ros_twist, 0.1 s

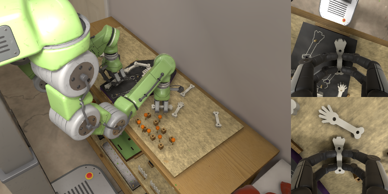R 476 -96 14, 0 0 -100, -59 -81 0, 8, tips 18 -12 130, 18 12 130, -18 12 130, -18 -12 130. L 383 144 45, 0 0 -100, -29 96 0, 7, tips 18 12 129, 18 -11 130, -18 -11 130, -18 12 130. Base. Camera -52 -669 893, 42 55 -72, 80 -60 2

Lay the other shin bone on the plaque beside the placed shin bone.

right_twist: {linear: {x: -0.002, y: 0.001, z: 0.063}, angular: {x: 0.00, y: 0.00, z: 0.00}}
right_gripper: {position: 0.000}
right_thumb: {thumb_x: 0.000, thumb_y: 0.000, thumb_z: 0.000}
right_index: {index_x: 0.000, index_y: 0.000, index_z: 0.000}
right_middle: {middle_x: 0.000, middle_y: 0.000, middle_z: 0.000}
right_ring: {ring_x: 0.000, ring_y: 0.000, ring_z: 0.000}
left_twist: {linear: {x: 0.002, y: -0.005, z: -0.028}, angular: {x: 0.00, y: 0.02, z: 0.02}}
left_gripper: {position: 0.000}
left_thumb: {thumb_x: 0.000, thumb_y: 0.000, thumb_z: 0.000}
left_index: {index_x: 0.000, index_y: 0.000, index_z: 0.000}
left_middle: {middle_x: 0.000, middle_y: 0.000, middle_z: 0.000}
left_ring: {ring_x: 0.000, ring_y: 0.000, ring_z: 0.000}
cmd_vel: {linear: {x: 0.000, y: 0.000}, angular: {z: 0.00}}
